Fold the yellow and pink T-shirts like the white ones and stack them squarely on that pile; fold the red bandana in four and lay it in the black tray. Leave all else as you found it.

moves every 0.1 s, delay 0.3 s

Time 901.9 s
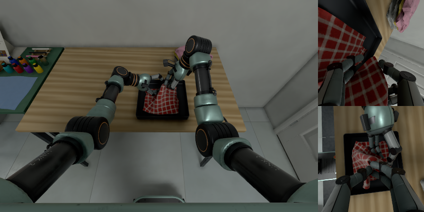C554 R508632372460591509504492600000t500495642i512507645m488506644e539604291 L502649385584550522539417540034t500526646i512475647m488475647e446602294 E500554

L503498496t500501500m500499500
L502498497
Lt500499500i500501500
L500497499
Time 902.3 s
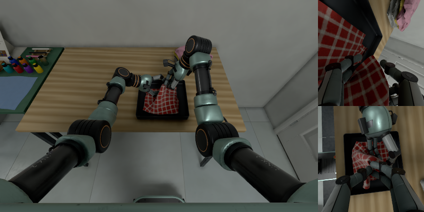C554 R508632372460591509504492600000t500495642i512507645m488506644e539604291 L503649383584550522539417540041t500530646i512471647m488471647e448604292 E500554

L500496498m500501500
L499495498500501500500t500499500i500501500
L499494498500501499500t500498500i500502500m500503500
L498493499t500495499i500503499
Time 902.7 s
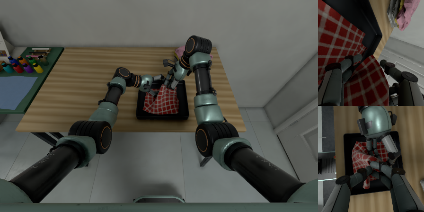C554 R508632372460591509504492600000t500495642i512507645m488506644e539604291 L504649383584550522539417540041t500529646i512472647m488471647e448604292 E500554

L498493499t500497500i500503500m500503500
L498494499499501499500t500495499i500504499m500504499
L498494498t500490497i500509498m500508498
L498494498500500499500t500484494i500513496m500513496
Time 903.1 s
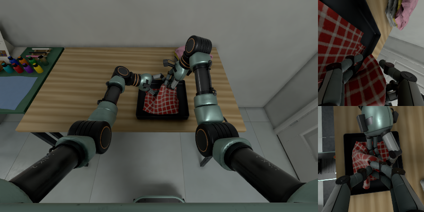C554 R508632372460591509504492600000t500495642i512507645m488506644e539604291 L503647383584549521539417540035t500526645i512474646m488474647e448604292 E500554

L498495498500500499500t500485495i500512497m500512497
L498495499500501498500t500491498
L498495499501501498500t500498501i500503501m500503501
L498496499t500502503i500500502m500500502
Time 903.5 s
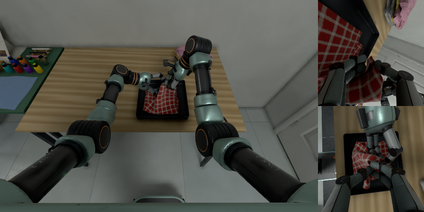C554 R508632372460591509504492600000t500495642i512507645m488506644e539604291 L503645383585549520538417541013t500514641i512484644m488484644e447604292 E500554

L499496498501500498500t500504503i500499502m500499502
L499495499t500504502i500497501m500498501
L498496498501500498500t500505502i500497501m500497501
L498496499501501498500t500506502i500496501m500496501
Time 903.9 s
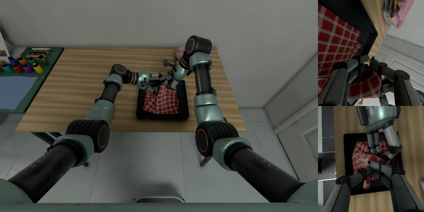C554 R508632372460591509504492600000t500495642i512507645m488506644e539604291 L502644383586547520537416540004t500509642i512488644m488488644e446604293 E500554

L499497499501501497500t500503501m500498501
L499495499501500497500t500498500i500501500m500502500
L499496499502500498500t500492498i500506499m500506499
L499497498t500488495i500509497m500509497
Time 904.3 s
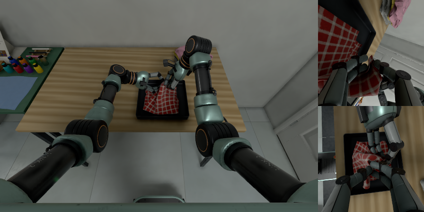C554 R508632372460591509504492600000t500495642i512507645m488506644e539604291 L501643383588544520534414539013t500515644i512485646m488485646e445604293 E500554

Lt500490496m500508497
Lt500497499i500503499m500504499
Lt500501502i500500501m500500501
Lt500503502i500499501m500499501
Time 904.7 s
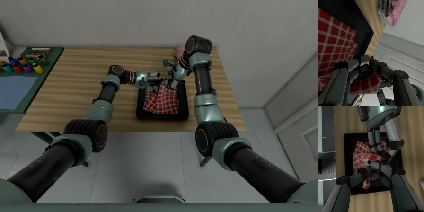C554 R508632372460591509504492600000t500495642i512507645m488506644e539604291 L501641383589541520532413537000t500507642i512491644m488490645e445604293 E500554

Li500499501
Lt500502501i500499501
Lt500502501m500499501
Li500499501
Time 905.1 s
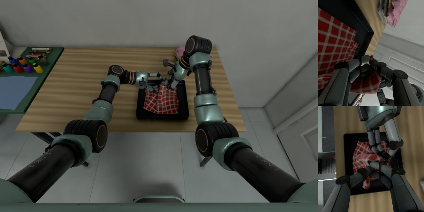C554 R508632372460591509504492600000t500495642i512507645m488506644e539604291 L501641383589541520532413537001t500508643i512490645m488490645e445604293 E500554

Lm500499501
hold
Lt500501501
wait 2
Lt500501500i500499500
L501498497i500500501
L501498496
L501498496
hold
Li500500499
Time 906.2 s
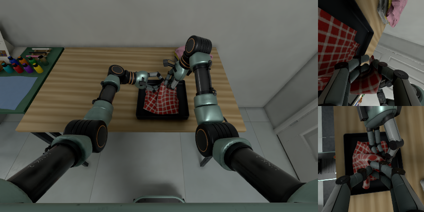C554 R508632372460591509504492600000t500495642i512507645m488506644e539604291 L501641383589541520532413537007t500512645i512488646m488488647e445604292 E500554

L500499498t500498500i500502499m500502500
Lt500496499i500505499m500503499
L500498497t500491496i500509497m500507497
Lt500487494i500512496m500510496
Lt500491496i500508497m500507497
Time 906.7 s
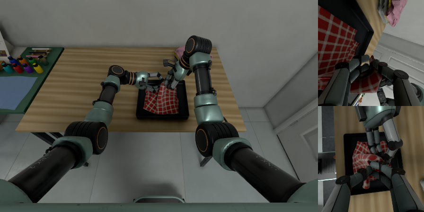C554 R508632372460591509504492600000t500495642i512507645m488506644e539604291 L501641382589541520532413537005t500512645i512489646m488489647e445605292 E500554

Lm500507497
Lt500485492i500513494m500513495
Lt500479488i500518491m500517492
Lm500517492
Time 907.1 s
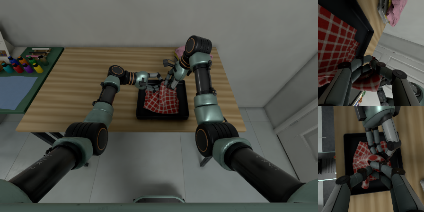C554 R508632372460591509504492600000t500495642i512507645m488506644e539604291 L501641382589541520532413537000t500507643i512494646m488493645e445605291 E500554

Lt500479488
Lm500517491
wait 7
R500499499501500500500 L497498500504500499500
L493497501508500499500
R500500499502499500500 L491497502509500499500
R500501499 L491496502510500500500
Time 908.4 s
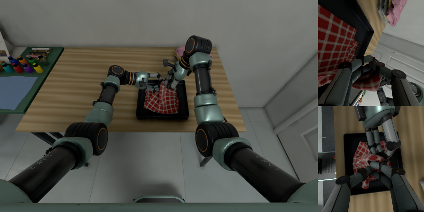C554 R508632372460591509504492600000t500495642i512507645m488506644e539604291 L501641382589541520532412536000t500506643i512495645m488494645e445605291 E500554

R501501499502499500500 L491496501510500500500
R501501500 L492496500509501500500
R501501500502499500500 L491498499509500500500
R501501500 L491498500510500500500
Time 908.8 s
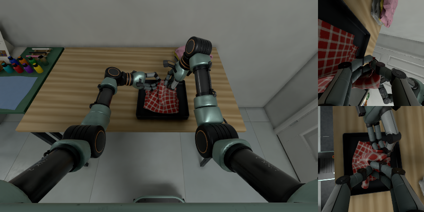C554 R508633372460591511503490599000t500495642i512507645m488506644e539605290 L498640384589537526531408524000t500506643i512495645m488494645e443607290 E500554

R501502499502500500500 L491498499510500500500
R500502500502500500500 L492497499510500500500
R500502500502499500500 L492498498510500500500
R501502500 L492499498510500501500
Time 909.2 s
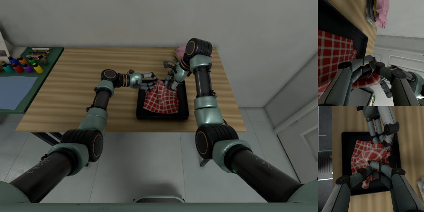C554 R508634372460591512502487599000t500495642i512507645m488506644e539606290 L494639384589533530532406511000t500506643i512495645m488494645e441610287 E500554

R501503500501499500500 L492500497510500501500
R501503500502499500500 L492499497509500501500
R501503500 L492499496509500501500
R501503501502500500500 L492499495510500501500
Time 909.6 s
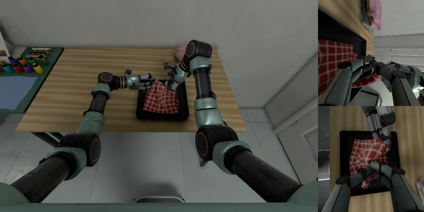C554 R508635373459590514501485599000t500495642i512507645m488506644e539606289 L490639384589530535533406497000t500506643i512495645m488494645e439612285 E500554

R501504501502500500500 L492499494510500501500
R501505501502499500500 L492499494509500501500
R501505501502499500500 L492499494509499501500
R502505501 L492500493510499501500
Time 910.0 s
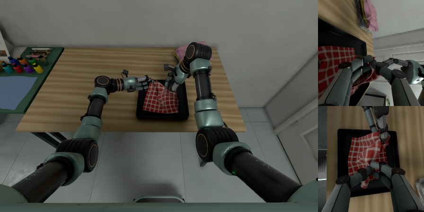C554 R509637374459590516501483598000t500495642i512507645m488506644e540607288 L487639383589526538534407484000t500506643i512495645m488494645e437615281 E500554

R502505501502500500500 L493500492510500502500
R501505501 L493500493509500502500
R501503500 L495500495506500501500
hold
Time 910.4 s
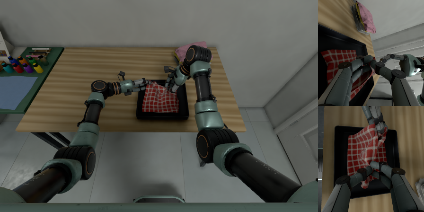C554 R509639375459590517500481598000t500495642i512507645m488506644e540608288 L483640381588522542536411472000t500506643i512495645m488494645e435618277 E500554

hold
hold
hold
hold
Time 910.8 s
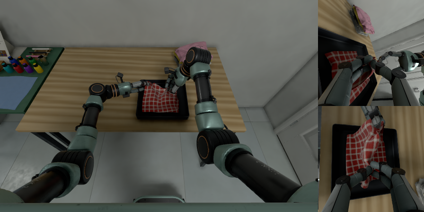C554 R509641375459589519500479598000t500495642i512507645m488506644e541608287 L482640379587521544537414466000t500506643i512495645m488494645e434620274 E500554

L501498499
L502498499
hold
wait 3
Li500517491
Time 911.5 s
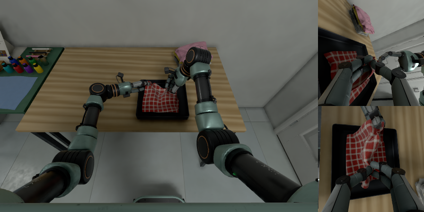C554 R509641375459589519500479598000t500495642i512507645m488506644e541608287 L482640380588521544537414466000t500506643i512495645m488494645e434620274 E500554

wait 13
R501496496 L500496495503501500500
R501494492498500501500 L500493491505503500500
R500493490497500502500 L499491488506504500500
R501493490497500502500 L499491489507504500500
R501494490497500502500 L500492489507504500500
R501494490 L500492489507504500500
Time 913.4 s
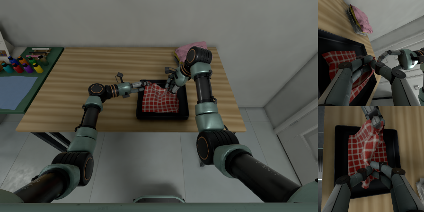C554 R509640374459589518500480598000t500495642i512507645m488506644e540609287 L482638378588519543537415462000t500506643i512495645m488494645e433620273 E500554

R501494490498500501500 L500493489507504500500
R500495490497500501500 L500494489507504500500
R500496491497500501500 L500495490507503500500
R501497491497501502500 L500495490507503500500
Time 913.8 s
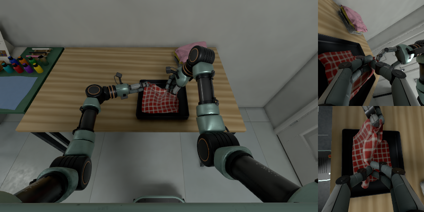C554 R510637370457589514500484599000t500495642i512507645m488506644e541610286 L482635374591515540535419452000t500506643i512496645m488494645e432621271 E500554

R501498490497501502500 L500496489507504500500
R501498490497500501500 L500497489507504500500
R500498490497500501500 L500497489507503500500
R500499490497500501500 L500497489507503499500
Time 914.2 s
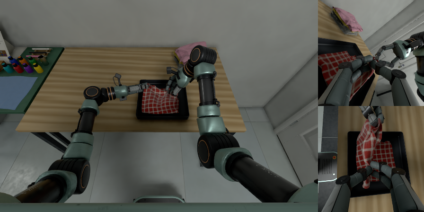C554 R510636366455589511501488599000t500495642i512507645m488506644e541611285 L482633370592512537532425443000t500505643i512496645m488494645e431623268 E500554

R500499490498500501500 L500498489507503499500
R501499491498500501500 L500499489507503499500
R500499491497500502500 L500498489507503500500
R501499490497500502500 L500498489508503500500
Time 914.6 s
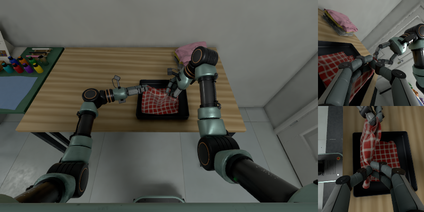C554 R510636363454588508502492600000t500495642i512507645m488506644e541612284 L482632365594508533529431434000t500505643i512496645m488494645e430624266 E500554

R501499490497500501500 L500498489508503499500
R500499490 L500499488507503499500
R500499490498499501500 L500499489507503499500
R500499491497499501500 L500499490507503500500
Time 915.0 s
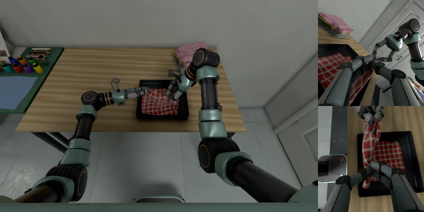C554 R510636359452587504502497600000t500495642i512507645m488506644e542613282 L481632361596504529525439425000t500505643i512496645m488494645e430624264 E500554

R501499494 L500499493505502500500
hold
hold
hold
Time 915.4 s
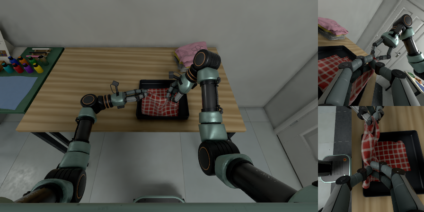C554 R510636355451587500501500600000t500495642i512507645m488506644e542614281 L481632357597500526522447418000t500505643i512496645m488494645e429625262 E500554

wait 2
R500501502502500500500 L501501502497499501500
R500503505504500501500 L500503505494498501500
R501505506505500501500 L500504507492498501500
R502505506505500501500 L500504508492497501500
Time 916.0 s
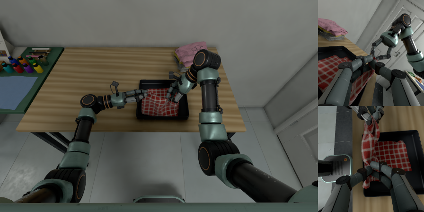C554 R510636355451587500501500600000t500495642i512507645m488506644e542614281 L481632357597500525522447418000t500505643i512496645m488494645e429625262 E500554

R501505506504500500500 L501504508492497502500
R501504505504500500500 L500505507492497502500
R500504506505500500500 L500505507493497502500
R501505506505500500500 L500505507493497501500
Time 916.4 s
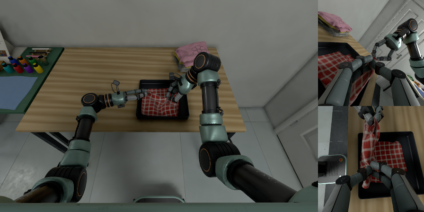C554 R510638358450586505501494600000t500495642i512507645m488506644e543615280 L481634360596504528525439424000t500505643i512496645m488494645e429625263 E500554

R500504506505500500500 L500504508492497501500
R501504506505500500500 L500505508492497502500
R500505506504500500500 L500505508493497502500
R501505506504500500500 L501505508493497501500
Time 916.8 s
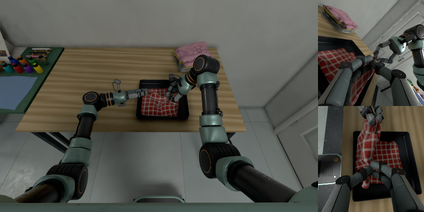C554 R510640361450586511501488599000t500495642i512507645m488506644e543616279 L481637364594510532529431434000t500505643i512496645m488494645e430624265 E500554

R501505507505500500500 L501505508492497501500
R501505506505500500500 L500505508492496501500
R500505506505499500500 L500505509493496502500
R500505506505499500500 L500505508493497502500
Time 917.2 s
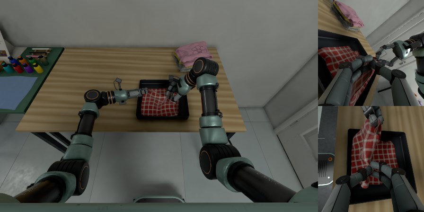C554 R510643364450585516501482598000t500495642i512507645m488506644e543616279 L481640367593515534533425443000t500505643i512496645m488494645e431623268 E500554

R500505507504500500500 L500505508493497501500
R501505507504500500500 L500506509493496501500
R500504507505500499500 L500506509493496501500
R500505506505500499500 L500505508493496501500
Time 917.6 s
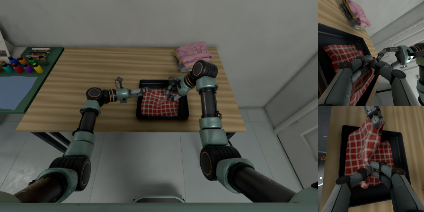C554 R510645368450584522500475597000t500495642i512507645m488506644e543617278 L481642371591521537537420454000t500505643i512495645m488494645e432622270 E500554

R500505505505500500500 L500505507493496501500
R501504505505500500500 L501505507494497501500
R500504506505500499500 L501505508494497501500
R500504506504500499500 L501505508493496501500
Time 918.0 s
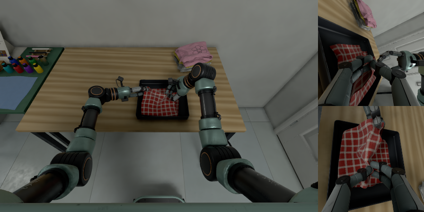C554 R510648371450583527500469595000t500495642i512507645m488506644e543617277 L481645376588526539540416464000t500505643i512495645m488494645e433620273 E500554

R500504506504500499500 L500505508493496502500
R501504506505500499500 L500505507494496502500
R500504506505499499500 L500505507494496501500
R500504505505499499500 L500505507494496501500
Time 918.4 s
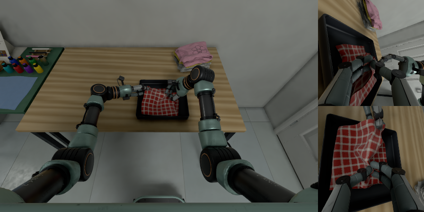C554 R510650374451581532499463593000t500495642i512507645m488506644e543617277 L481648379586531541543413475000t500505643i512495645m488494645e434618276 E500554

R501504506505500499500 L500505507494496501500
R501505505504500499500 L501504507494496501500
R501504505504500499500 L501505506494496501500
R501503505505500498500 L501504506494496501500
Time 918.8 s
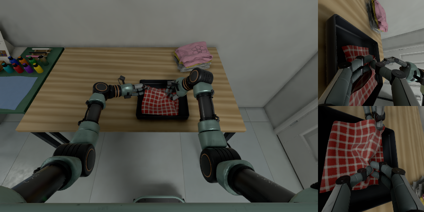C554 R510652377452580537498457590000t500495642i512507645m488506644e543617277 L481651383583536542545412485000t500505643i512495645m488494645e435617279 E500554

L500502503
Rm500484492
R500499499
L500499499
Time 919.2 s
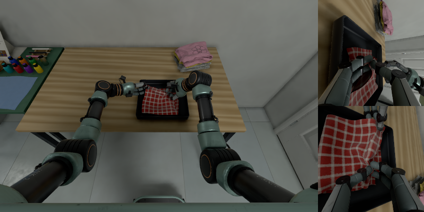C554 R510654380454578542497451587000t500495643i512507645m488506644e543618276 L481653386581540544547412495000t500505643i512495645m488494645e436615281 E500554

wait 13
L500499499499500500500
R500499500502500501500 L501499500497499503500
R500500501504500501500 L501498500496499506500
R500501501504500501500 L501498501495499507500
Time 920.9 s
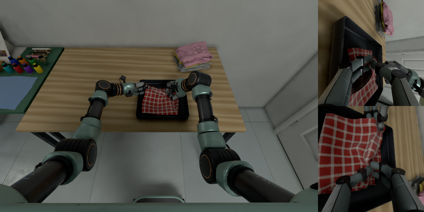C554 R510654380454578542497451587000t500495643i512506645m488506644e543618276 L481654386580541544547412495000t500505643i512495645m488494645e436614282 E500554

R501500502504500501500 L500498501494498507500
R501500502505500501500 L500498501494497508500
R500501502505500500500 L501499502494497508500
R500501501504500500500 L502499502494497507500
